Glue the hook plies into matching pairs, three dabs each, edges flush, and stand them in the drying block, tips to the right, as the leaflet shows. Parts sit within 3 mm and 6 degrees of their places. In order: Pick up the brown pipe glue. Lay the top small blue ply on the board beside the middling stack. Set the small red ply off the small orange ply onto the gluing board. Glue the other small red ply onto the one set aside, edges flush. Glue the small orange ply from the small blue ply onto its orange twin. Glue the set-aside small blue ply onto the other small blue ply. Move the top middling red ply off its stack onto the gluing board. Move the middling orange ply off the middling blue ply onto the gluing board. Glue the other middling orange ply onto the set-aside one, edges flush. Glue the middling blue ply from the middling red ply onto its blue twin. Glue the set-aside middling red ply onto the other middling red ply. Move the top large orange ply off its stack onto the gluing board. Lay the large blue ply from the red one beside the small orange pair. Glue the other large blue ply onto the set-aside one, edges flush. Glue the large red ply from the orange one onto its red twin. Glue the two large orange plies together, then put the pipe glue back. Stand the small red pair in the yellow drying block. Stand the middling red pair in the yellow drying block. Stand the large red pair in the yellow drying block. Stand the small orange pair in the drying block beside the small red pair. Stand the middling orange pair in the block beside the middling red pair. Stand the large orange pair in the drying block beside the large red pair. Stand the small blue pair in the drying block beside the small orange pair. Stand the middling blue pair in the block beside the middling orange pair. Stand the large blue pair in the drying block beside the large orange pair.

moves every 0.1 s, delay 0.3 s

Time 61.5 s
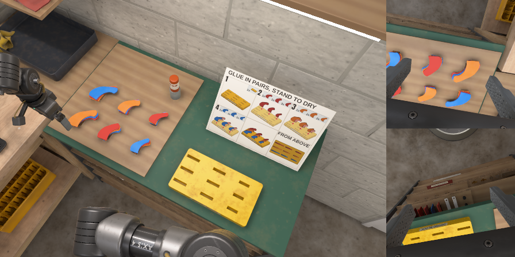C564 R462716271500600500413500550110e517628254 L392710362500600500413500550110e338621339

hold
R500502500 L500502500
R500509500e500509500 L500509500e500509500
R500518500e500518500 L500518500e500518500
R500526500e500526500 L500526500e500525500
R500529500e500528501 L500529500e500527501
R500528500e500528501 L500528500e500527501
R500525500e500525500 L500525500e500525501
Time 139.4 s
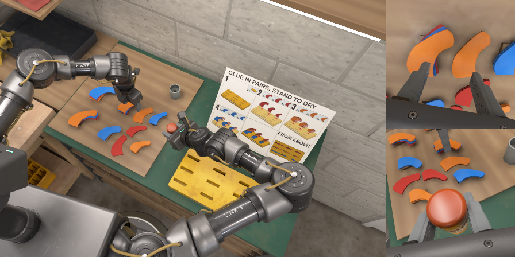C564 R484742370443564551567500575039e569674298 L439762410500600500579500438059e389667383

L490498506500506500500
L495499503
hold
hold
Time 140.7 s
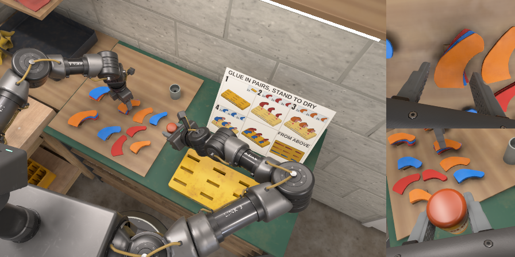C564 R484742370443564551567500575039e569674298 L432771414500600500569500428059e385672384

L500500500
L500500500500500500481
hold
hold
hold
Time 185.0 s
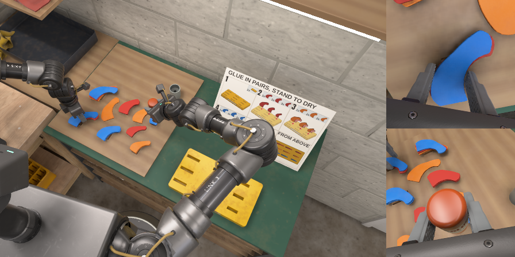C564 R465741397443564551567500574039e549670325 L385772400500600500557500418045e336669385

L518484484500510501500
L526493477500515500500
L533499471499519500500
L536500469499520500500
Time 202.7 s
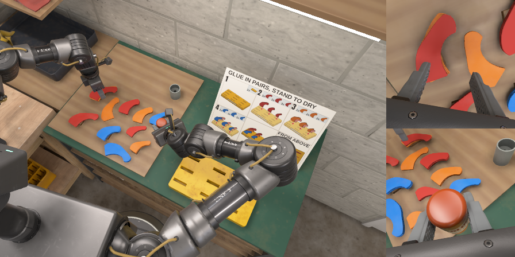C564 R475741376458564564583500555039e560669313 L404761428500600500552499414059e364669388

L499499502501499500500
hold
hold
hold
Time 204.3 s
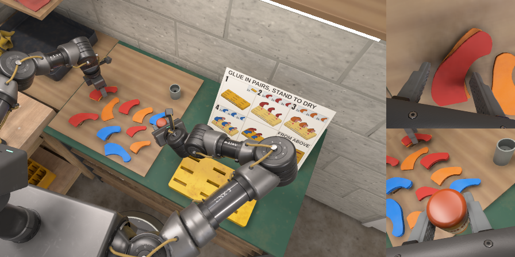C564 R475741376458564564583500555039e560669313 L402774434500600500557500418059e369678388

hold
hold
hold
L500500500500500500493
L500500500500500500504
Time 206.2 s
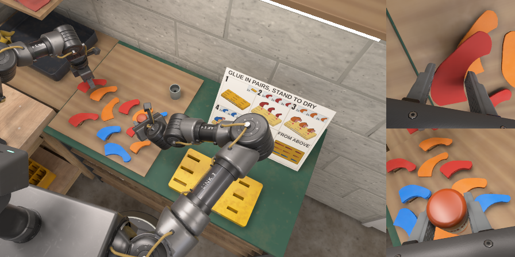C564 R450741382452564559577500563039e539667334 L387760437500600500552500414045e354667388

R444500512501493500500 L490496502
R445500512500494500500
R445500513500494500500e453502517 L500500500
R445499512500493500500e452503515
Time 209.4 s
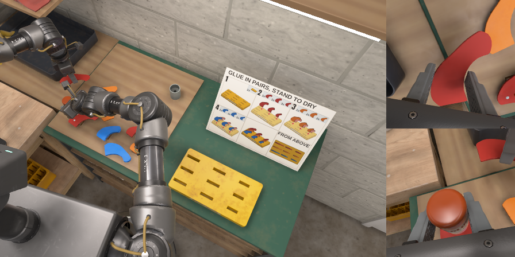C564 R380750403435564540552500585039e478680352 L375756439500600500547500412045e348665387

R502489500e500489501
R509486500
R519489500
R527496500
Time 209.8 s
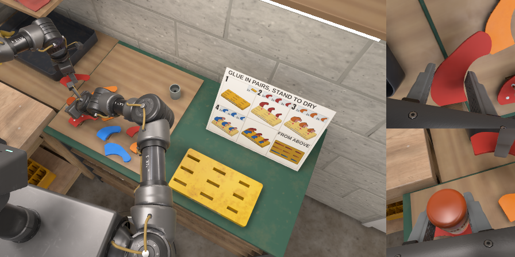C564 R380753404435564541553500585039e478681352 L375756439500600500547500412045e348665387

R529501501
R521507500
R511512500
R502511500
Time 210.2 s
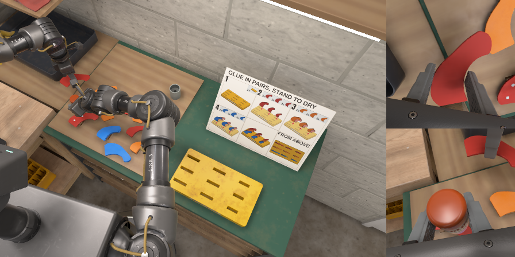C564 R388749404435564541553499585039e486677353 L375756439500600500547500412045e348665387

R500506500
R500498499
R501489499
R501480498
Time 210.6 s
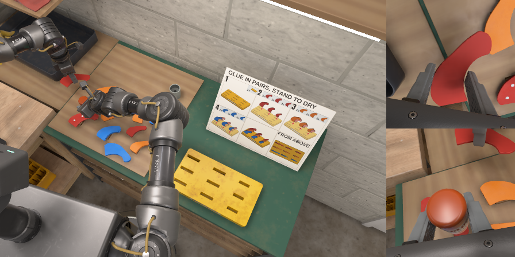C564 R392753404435564541553500585039e488680352 L375756440500600500547500412045e348665387

R500474494
R500475491
R500482490
R500490492
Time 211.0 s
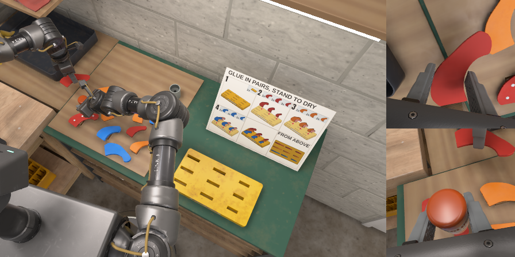C564 R392748404435564541553500585039e490675352 L375756439500600500547500412045e348665387

hold
hold
hold
R504500494499501500500 L502502490
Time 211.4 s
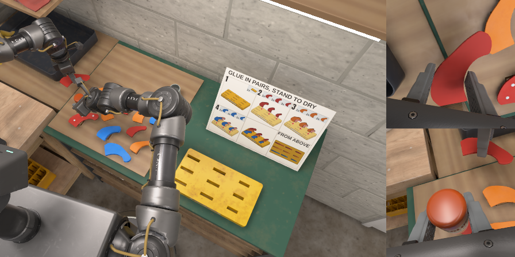C564 R392742400435564541553499585039e491671352 L375756439500600500547500412045e348665387

R508499487500503500500 L505504479
R515498476500505500500 L509508463
R521498467500506500500e522490496 L512511451
R526498460500507500500e525490495 L514513443e473507496
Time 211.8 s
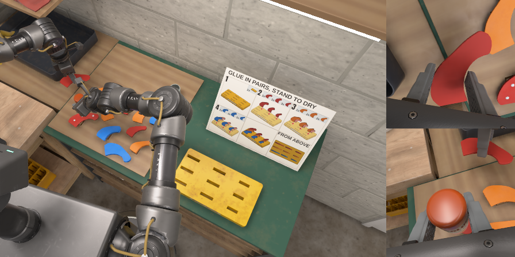C564 R393742399436565541554500584039e493671352 L375757437500600500547500412045e345664387

R527498458500507500500e523491495 L514514442e481510497
R524499462500507500500e519494495 L513515445499499500500
R520500469500506500500e513494496 L512515452
R514500479499504500500 L509520466
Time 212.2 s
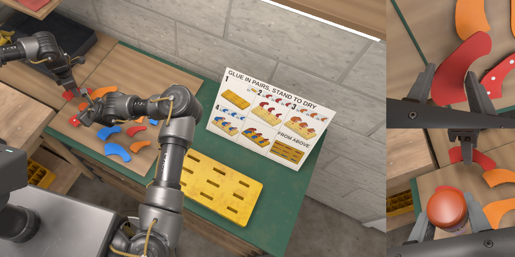C564 R402742386439564547561500579039e502668350 L380761418500600501547501412045e335666385

R509500486499502500500 L505523480
L502521491
R502500498 L500515497
hold
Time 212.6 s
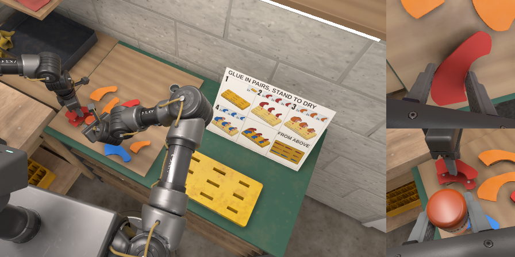C564 R410741375443564551566501575039e506666349 L385770401500600500548500412045e334671385

L500502500500500500514
hold
hold
hold
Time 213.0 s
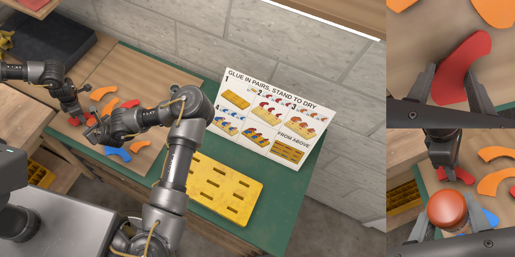C564 R410741374443565551567501575039e507666349 L385773400500600500548500412045e334674386

hold
hold
L500490500
L501481501
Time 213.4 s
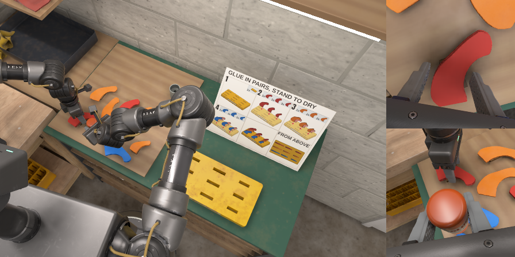C564 R410741374443565551567501575039e507666349 L385774400500600500548500412059e335674386

L504474506501499500500
R500500499 L507475513500497500500
L514482528500494500500
L521491540500492500500
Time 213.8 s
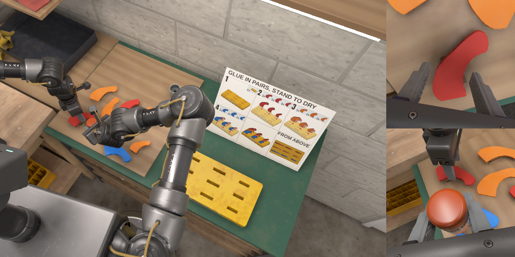C564 R410741374443564551567501575039e507666349 L385768401500600500548500412059e334670385

L525497549500490500500
L527498551500490500500
L524499547500491500500
L521499539501492500500
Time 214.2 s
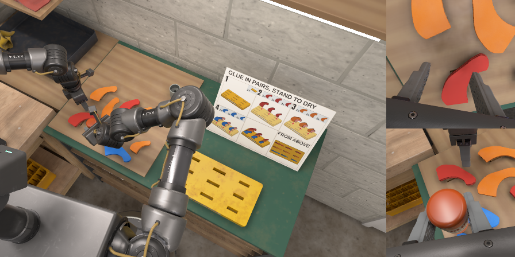C564 R410742374443565551567500575039e507666349 L392763415500600500557500418059e344668387

L514499529501494500500
L509499519501496500500
L504500510
hold
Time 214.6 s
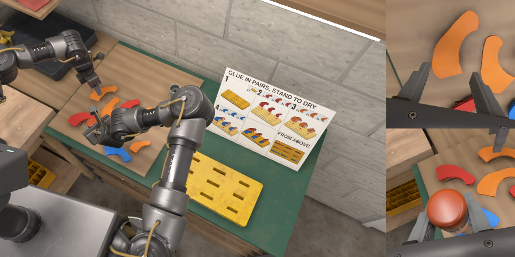C564 R410742374443564551567501575039e507666349 L400762431500600499565499424059e362671388

hold
hold
hold
L500508500
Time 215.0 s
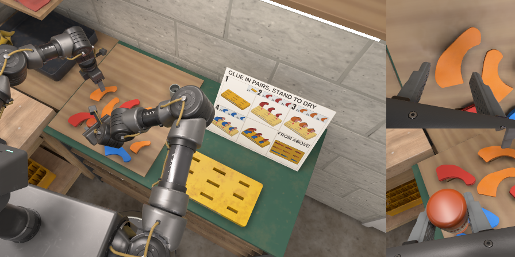C564 R410742374443564551566501575039e507666349 L401762434500600500567500425059e366672388

L500517500
L499525500
L500526501
L500522500
L501514500
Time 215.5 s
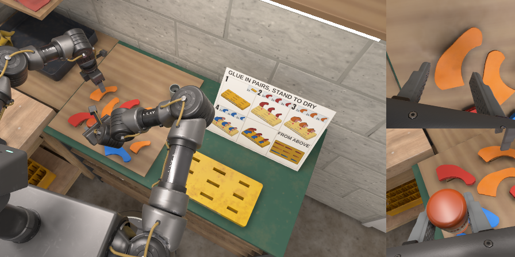C564 R410742374443564551567501575039e507666349 L401766434500600500567500425059e367676388

L500506500
hold
hold
L500500500500500500481
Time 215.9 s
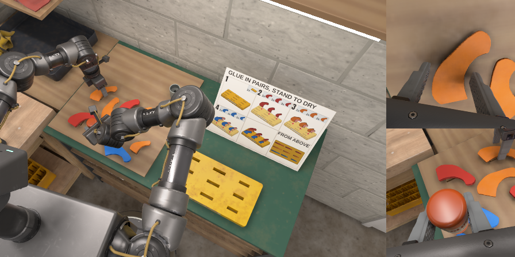C564 R410742374443564551567501575039e507666349 L401774434500600500567500425059e368680388

L500500500
hold
hold
hold
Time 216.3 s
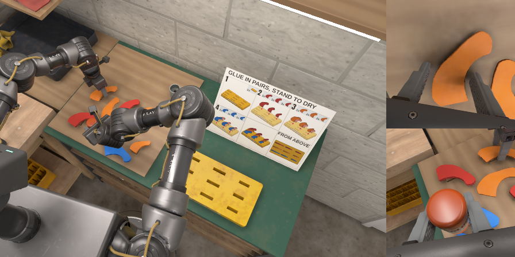C564 R410742374443564551567501575039e507666349 L401774434500600500567500425049e368681388

hold
L500500499500500500493
L500500499500500500504
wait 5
R499500507 L500491500
R499501516 L499481500
R498502529 L497473500500498500500
R497503538 L493473498500496500500
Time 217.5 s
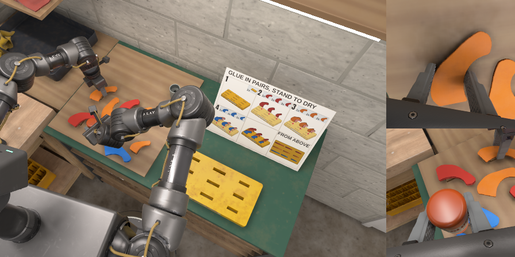C564 R410742374443564551566501575039e507666349 L401774434500600500567500425044e368680388

R496503546e492507503 L485481496500491500500
R496503548e488506504 L477491495500487500500
R496503544e486504504 L470498493499483500500
R497503537e489507503 L466499492499482500500
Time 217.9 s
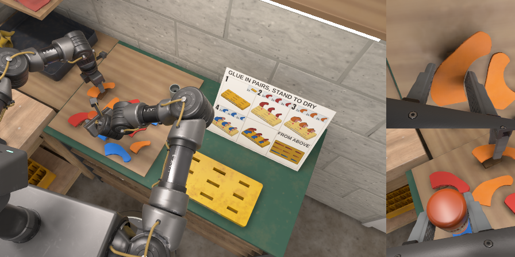C564 R409743387443565550566501575039e505669350 L399765434500600501569500428044e362673388

R498502527e491506502 L469499492500483500500e466497498
R499500517 L475499493500486500500
R500499508 L483499495500490500500
L489500497500493500500
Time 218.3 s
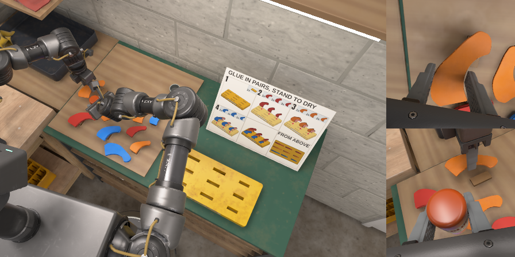C564 R407744403443565550566501575039e501671351 L388764431500600500584500446044e348672388

L494500499
hold
hold
hold
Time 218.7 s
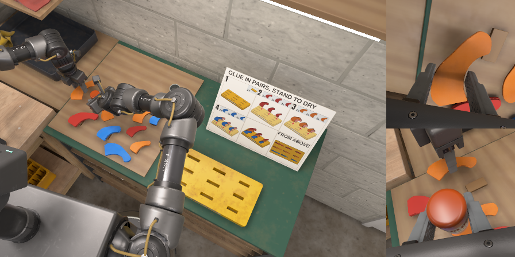C564 R407744407443564551567500575039e500672351 L381764429500600500590500457044e342672387

R500512499
R500523499
R500529499
R500525500501501500500
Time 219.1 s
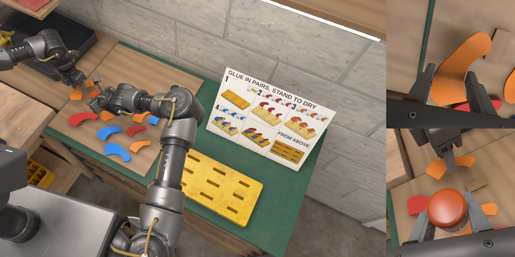C564 R407745407443564551567500575039e500672351 L381764429500600500590500457044e342672387

R500515499
R500504499
R500492501
R500485506
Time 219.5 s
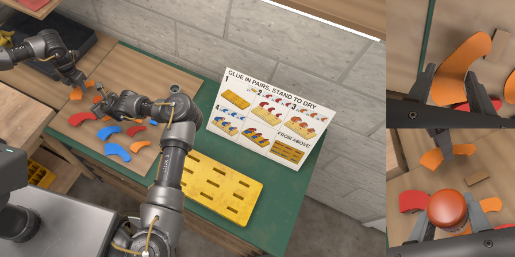C564 R407755406443564552567500574039e499680351 L381764429500600500590500457044e342672387

R500488518
R499496527
R499507523
R500513512500500500500
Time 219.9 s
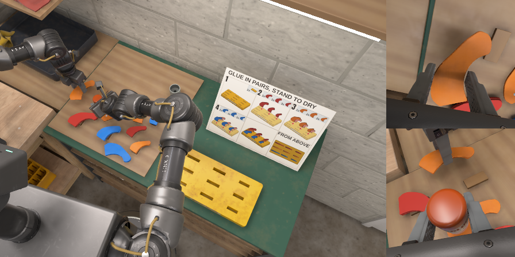C564 R407752409443564552567500574039e498678351 L381763429500600500590500457044e342672387

R500511503
R501503500
R501492500
R502486503
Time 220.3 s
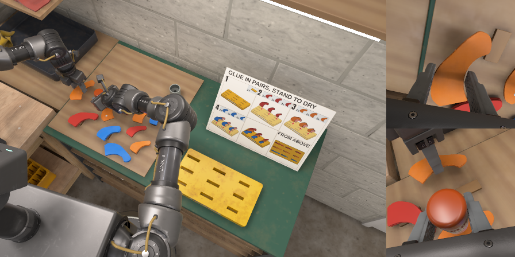C564 R406755416443564551567500574039e495682352 L381764429500600500590500457044e342672387

R507487512
R513493519e499495501
R516500523e499500500
R514503521
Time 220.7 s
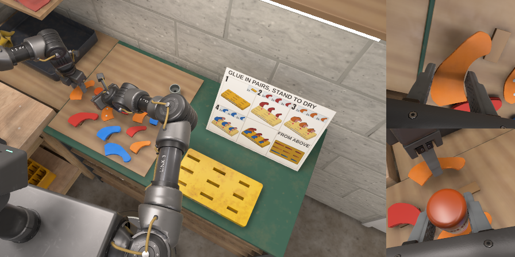C564 R407752417443564551567500574039e495680352 L381764429500600500590500457044e342672387

R508509514
R503512506
R500509500
hold
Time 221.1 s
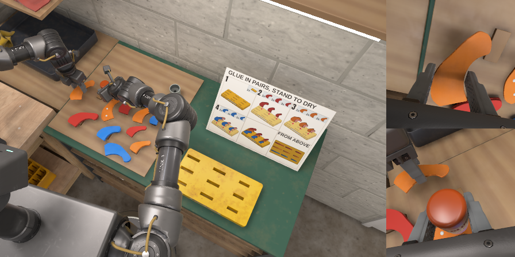C564 R412753426443564551567500574039e494681352 L381764429500600500590500457044e342672387

R500493499
R501485499
R503476497
R506474495
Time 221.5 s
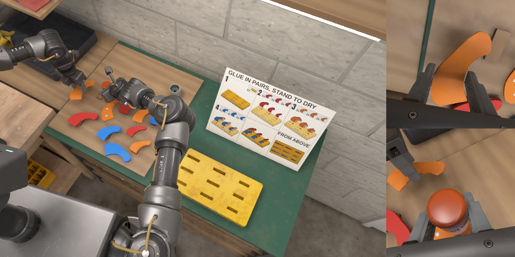C564 R412755426443564551567500574039e494682352 L381764429500600500590500457044e342672387

R508478494
R507485494
R504493496
hold
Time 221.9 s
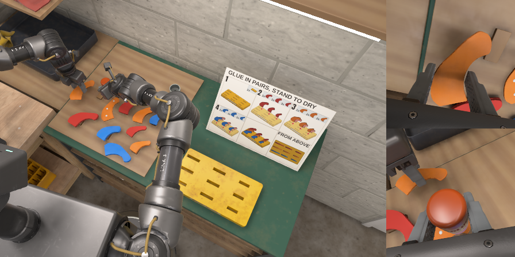C564 R414746424443564552567500574039e498675351 L381764429500600500590500457044e342672387

hold
hold
R506500500500502500500
R513499502500505500500 L502499499
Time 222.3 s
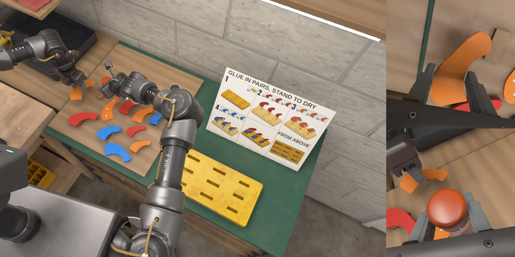C564 R415744424443564551567500574039e500674351 L381764429500600500590500457044e342672387

R524497505500511500500 L506500496500498500500
R533496507500515500500 L512500492500496500500
R540496508500518500500 L522501486500492500500
R544495508500519500500e518492495 L531502481500489500500e515498502
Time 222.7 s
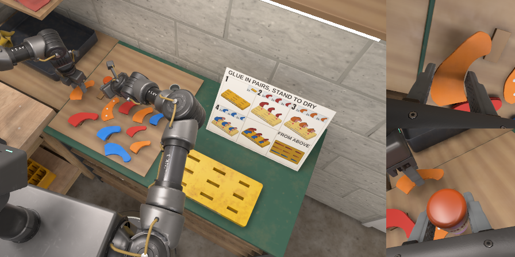C564 R420744425447564555572500569039e502673351 L382764429500600500591500458044e343672387

R546495508500521500500e516491495 L540503475500487500500e523496502
R547495508500521500500 L544503472499485500500
R546496508500521500500 L543503473499486500500
R546496508500521499500 L538504477500487500500e525504501
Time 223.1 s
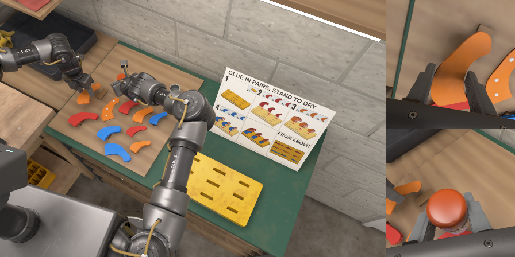C564 R437742428463564567587500548039e510671349 L393765422500600500596500471044e348672388

R547496508500521499500 L529508482500490500500e523501500
R546496507500520500500 L520513487500493500500e518504500
R547495507500521500500 L512518492500496500500e513509500
R546495507500521500500 L505522496500498500500
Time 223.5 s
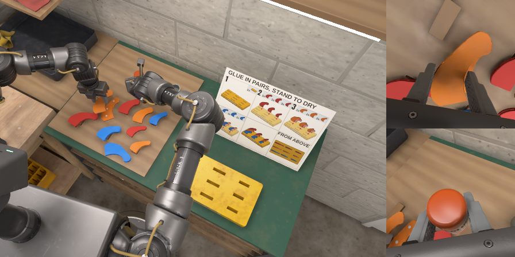C564 R455741431483564575598500522039e514670347 L408767413500600500599500488044e358673388

R545496506499520499500 L501519500
R543496506499520499500 L499513500
R537496505500517499500 L500505500
R531497503500514500500 L500502499500500500514
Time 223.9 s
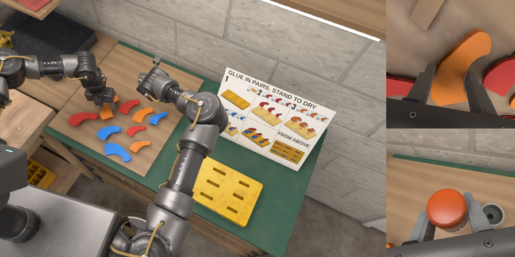C564 R474739435505564576600500494039e517669346 L411774411499600500600501492044e362678388

R522498502500510500500
R514499501500507500500
R506499501
R502499500
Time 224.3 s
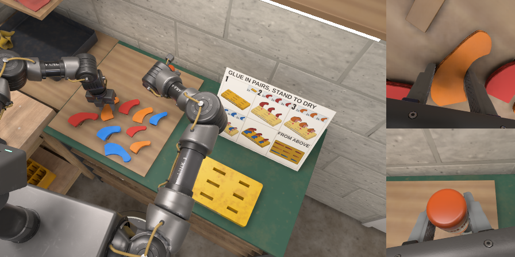C564 R486738436520565574597500474039e517669346 L411776411500600500600500492053e362679388

hold
hold
hold
hold
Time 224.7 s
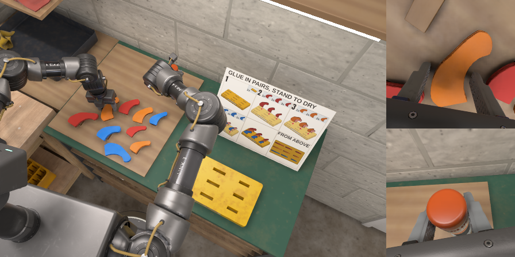C564 R488738437522564573596500471039e516669346 L411776411500600500600500492058e362679388

hold
R499508500
R500517499
R500526499e497514503
R500527500e496514503
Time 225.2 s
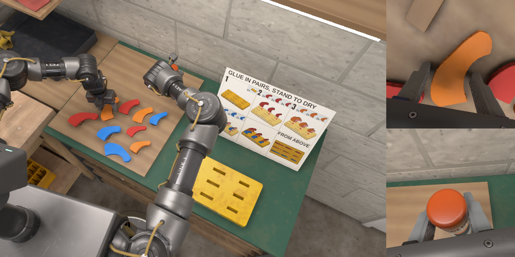C564 R488738437522564573596500471039e516670346 L411776411500600500600500492058e362679388

R499527500
R500524499
R500518499
R500513499
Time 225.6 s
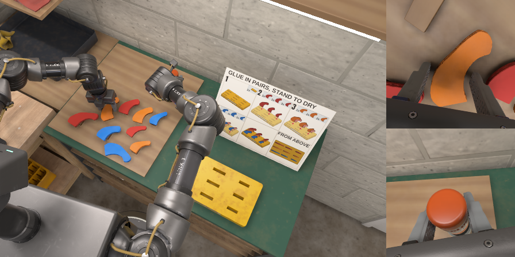C564 R488750437522565573596500471039e515676347 L411776411500600500600500492058e362679388

R500506500
R500503500500500500526
hold
hold
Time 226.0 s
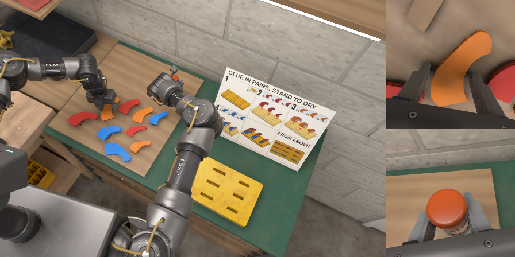C564 R488755437522564573596500471039e514680347 L411776411500600500600500492058e362679388

hold
hold
hold
R500499499
